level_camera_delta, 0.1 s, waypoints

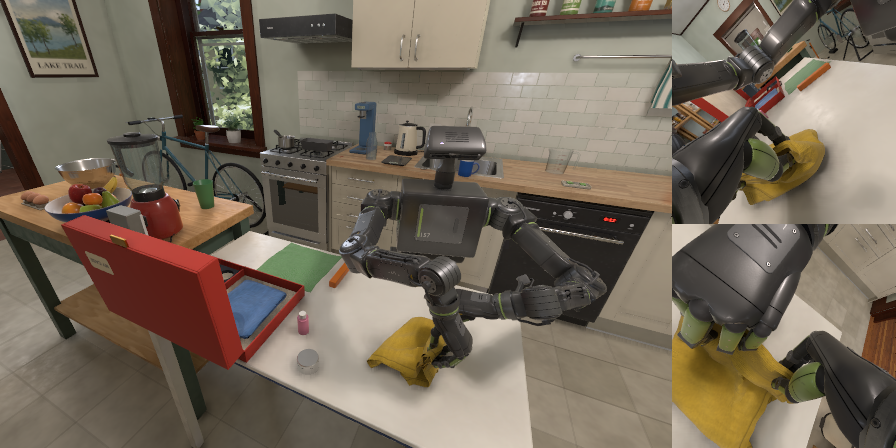R 242 585 493, -32 93 17, 82 36 -45, 2, tips 16 34 125, 22 52 126, 4 51 126, -13 47 122, -27 49 109. L 303 582 598, -33 93 18, 81 38 -45, 2, tips 16 -35 124, 22 -52 126, 9 -52 126, -13 -46 121, -28 -49 109. Base. Camera 1469, 0 45 89, 100 -1 0

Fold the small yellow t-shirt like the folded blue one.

R505509499497501496498t505547472i495472485m502486491r500501500l500501500 L504508500498501496498t505457475i496528484m496513493r501505497l500499500 B500500500
